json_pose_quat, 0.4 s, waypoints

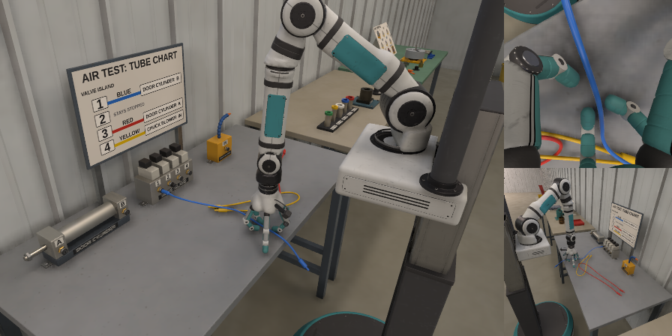R 384 120 1, 0 0 -100, 99 11 0, 40, tips 0 -28 133, 113 -37 129, 16 23 133, -17 23 132, -113 -37 129. Base. Camera -3 1024 771, 38 -78 -49, -89 -45 3
{"arm": {"position": [0.384, 0.120, 0.001], "rotation": [0.001, 0.666, 0.746, 0.000], "gripper": 0.040, "thumb": [0.000, -0.028, 0.133], "index": [0.113, -0.037, 0.129], "middle": [0.016, 0.023, 0.133], "ring": [-0.017, 0.023, 0.132], "little": [-0.113, -0.037, 0.129]}, "base": [0.000, 0.000, 0.000]}

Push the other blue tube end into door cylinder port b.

{"arm": {"position": [0.385, 0.120, -0.001], "gripper": 0.030, "thumb": [0.000, -0.022, 0.133], "index": [0.112, -0.037, 0.129], "middle": [0.013, 0.019, 0.133], "ring": [-0.014, 0.019, 0.132], "little": [-0.112, -0.036, 0.130]}}
